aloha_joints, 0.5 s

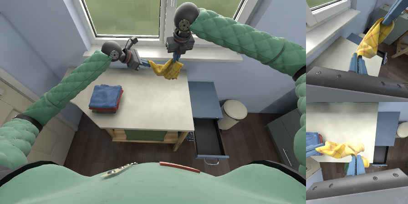R joints 69 43 -69 123 71 -100 63, 662 -113 1197, 15 2 -99, 20 -98 1, 2. L joints 35 38 -43 120 68 -60 -17, 692 23 1139, 27 -76 -59, -95 -31 -3, 2. Torso joints 893. Base. Head 0 57. Camera 134 0 1638, 53 0 -85, 0 -100 0
[0.603, 0.666, -0.749, 2.094, 1.188, -1.043, -0.298, 0.02, 1.196, 0.743, -1.209, 2.143, 1.245, -1.741, 1.101, 0.02, 0.893, 0.000, 0.000, 0.000, -0.002, 1.001]

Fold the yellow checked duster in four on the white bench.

[0.848, 0.645, -0.854, 2.075, 1.284, -1.415, -0.261, 0.00, 1.152, 0.764, -1.228, 2.155, 1.189, -1.682, 1.037, 0.04, 0.893, 0.000, 0.000, 0.000, 0.000, 1.000]
